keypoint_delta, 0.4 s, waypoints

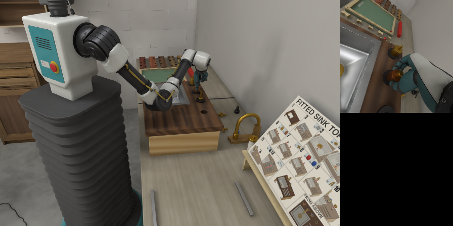R 157 602 1227, -1 100 -1, 14 1 99, 28, tips 15 26 124, 24 69 125, 6 68 125, -10 40 62, -21 39 56. Base. Camera 786, 0 54 84, 100 -1 0

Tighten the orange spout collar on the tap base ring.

R500500500479499531520499472t503520494i498489497m500490497r500501496l500501497 B500500500
